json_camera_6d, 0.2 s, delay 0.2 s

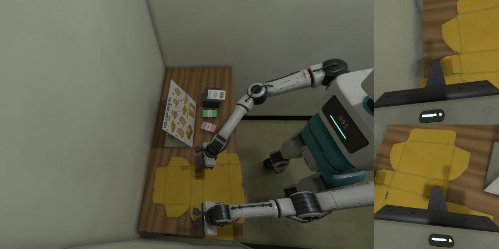R 59 254 1050, -35 65 67, -6 -73 68, 0. L 46 486 913, -34 56 76, -1 -81 59, 0. Base. Camera 1061, -11 -49 -86
{"right": {"position": [0.059, 0.254, 1.050], "rotation": [-0.937, -0.195, -0.291, -0.059, -0.731, 0.680], "gripper": 0.000}, "left": {"position": [0.046, 0.486, 0.913], "rotation": [-0.939, -0.193, -0.284, -0.012, -0.809, 0.587], "gripper": 0.000}, "base": [0.000, 0.000, 0.000]}

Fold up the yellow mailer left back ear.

{"right": {"position": [0.062, 0.260, 1.059], "rotation": [-0.941, -0.188, -0.282, -0.058, -0.730, 0.681], "gripper": 0.000}, "left": {"position": [0.042, 0.444, 0.897], "rotation": [-0.941, -0.186, -0.282, 0.047, -0.899, 0.436], "gripper": 0.000}, "base": [0.000, 0.000, 0.000]}
